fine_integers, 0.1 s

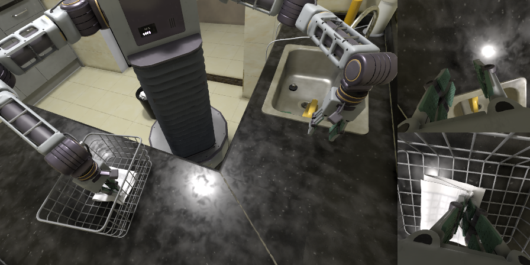R 566 -355 785, -1 1 -100, 76 -65 -2, 7. L 682 360 848, -7 -8 -99, -68 -73 11, 50. Camera 950 -80 1408, -61 10 -78, 34 93 -14
56635,-35505,78540,-28443,-12994,76,737,68174,36000,84842,28304,-11096,-558,5033

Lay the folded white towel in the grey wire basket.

56359,-35182,80079,-27185,-13439,401,740,68156,35985,84867,28294,-11095,-552,5034
